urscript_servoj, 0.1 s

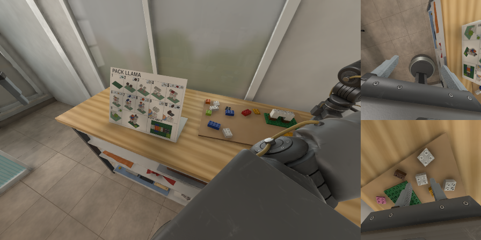R joints 42 131 -83 90 -56 29 41, 28 -773 71, 1 0 -100, -34 94 0, 47. L joints 135 -4 -146 51 -82 69 126, 608 168 302, 0 0 -100, 0 -100 0, 110. Torso joints 608. Base. Head -39 43. Camera 114 -53 489, 57 -46 -68, -63 -78 0
servoj([0.7314, 2.2897, -1.4542, 1.5762, -0.9801, 0.5126, 0.7081]) # right
rq_move(146) # right
servoj([2.3520, -0.0774, -2.5528, 0.8951, -1.4326, 1.2107, 2.2018]) # left
rq_move(0) # left
set_torso([0.608])
set_base([0.000, 0.000, 0.0000])
set_head([-0.6828, 0.7502])

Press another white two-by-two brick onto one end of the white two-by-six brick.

servoj([0.7315, 2.2875, -1.4590, 1.5744, -0.9781, 0.5109, 0.7059]) # right
set_base([0.000, 0.000, -0.0001])
set_head([-0.6798, 0.7498])
